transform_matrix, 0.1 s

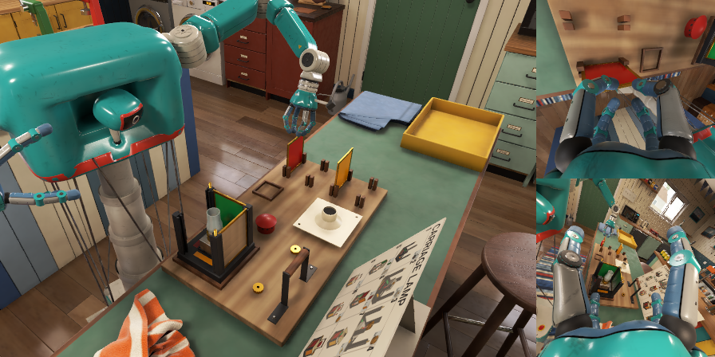R 416 -215 1273, -4 100 -7, 97 2 -26, 126, tips 0 -73 123, 72 0 123, 0 72 123, -72 0 123. L 307 476 1030, 10 -38 -92, 84 -46 28, 29, tips 0 21 123, 22 0 123, 0 -21 123, -21 0 123. Camera 1014 -299 1628, -59 54 -60, 67 74 2
right matrix: 0.259 0.965 -0.040 0.416 0.078 0.021 0.997 -0.215 0.963 -0.261 -0.070 1.273; gripper: 0.126; thumb: 0.000 -0.073 0.123; index: 0.072 0.000 0.123; middle: 0.000 0.072 0.123; ring: -0.072 0.000 0.123
left matrix: 0.527 0.844 0.099 0.307 0.805 -0.459 -0.377 0.476 -0.273 0.278 -0.921 1.030; gripper: 0.029; thumb: 0.000 0.021 0.123; index: 0.022 0.000 0.123; middle: 0.000 -0.021 0.123; ring: -0.021 0.000 0.123

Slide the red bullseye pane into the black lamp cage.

right matrix: 0.258 0.965 -0.040 0.416 0.078 0.020 0.997 -0.215 0.963 -0.261 -0.070 1.273
left matrix: 0.534 0.840 0.096 0.307 0.803 -0.469 -0.367 0.473 -0.263 0.273 -0.925 1.012; gripper: 0.019; thumb: 0.000 0.017 0.123; index: 0.017 0.000 0.123; middle: 0.000 -0.016 0.123; ring: -0.016 0.000 0.123
